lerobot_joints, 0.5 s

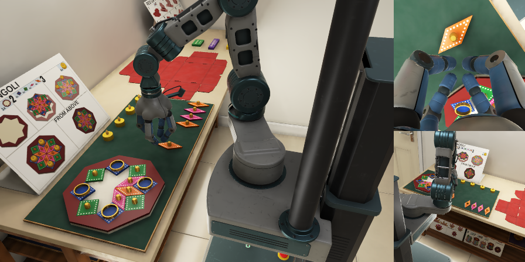R joints 67 -86 1 130 0 48 -73, 390 -60 76, 0 0 -100, -4 100 0, 20, tips 0 -20 158, 19 0 157, 0 20 157, -19 0 158. Torso joints 529. Base. Camera 7 636 665, 27 -76 -59, -95 -31 -4
{"j1.pos": 66.9, "j2.pos": -86.2, "j3.pos": 1.5, "j4.pos": 130.4, "j5.pos": 0.1, "j6.pos": 47.9, "j7.pos": -73.2, "grip.pos": 13, "thumb_x.pos": 0.0, "thumb_y.pos": -19.7, "thumb_z.pos": 157.6, "index_x.pos": 19.0, "index_y.pos": 0.0, "index_z.pos": 157.0, "middle_x.pos": 0.0, "middle_y.pos": 19.5, "middle_z.pos": 157.3, "ring_x.pos": -19.1, "ring_y.pos": 0.0, "ring_z.pos": 157.6, "t1.pos": 529.5, "forward.pos": 0.0, "left.pos": 0.0, "turn_left.pos": 0.0}

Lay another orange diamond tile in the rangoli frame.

{"j1.pos": 71.4, "j2.pos": -84.8, "j3.pos": -0.7, "j4.pos": 134.3, "j5.pos": 0.3, "j6.pos": 46.3, "j7.pos": -79.2, "grip.pos": 13, "thumb_x.pos": 0.0, "thumb_y.pos": -19.3, "thumb_z.pos": 157.3, "index_x.pos": 19.2, "index_y.pos": 0.0, "index_z.pos": 156.9, "middle_x.pos": 0.0, "middle_y.pos": 19.8, "middle_z.pos": 157.2, "ring_x.pos": -18.4, "ring_y.pos": 0.0, "ring_z.pos": 157.7, "t1.pos": 529.4, "forward.pos": 0.2, "left.pos": 0.0, "turn_left.pos": 0.0}
